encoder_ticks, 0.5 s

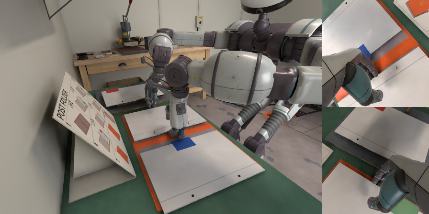R joints 131 42 -98 108 -100 84 -19, 763 -102 47, 21 54 -81, 6 -84 -54, 41, tips 22 27 153, 30 88 155, 6 88 154. L joints 123 42 -87 95 94 -89 135, 771 109 43, -13 -67 -73, -8 -73 68, 40, tips 22 -28 153, 30 -88 155, 6 -88 154. Torso joints 287. Base. Camera 1053 632 434, -37 -81 -46, -90 44 -5
3542,2532,935,3281,910,3003,1831,41,22,27,153,30,88,155,6,88,154,3445,2529,1062,3133,3113,1035,3581,40,22,-28,153,30,-88,155,6,-88,154,287,0,0,2048

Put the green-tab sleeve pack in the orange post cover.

3533,2529,938,3279,910,2988,1835,26,22,27,153,31,88,155,6,68,147,3437,2524,1063,3132,3116,1044,3579,24,22,-27,153,30,-75,152,6,-87,155,287,0,0,2048
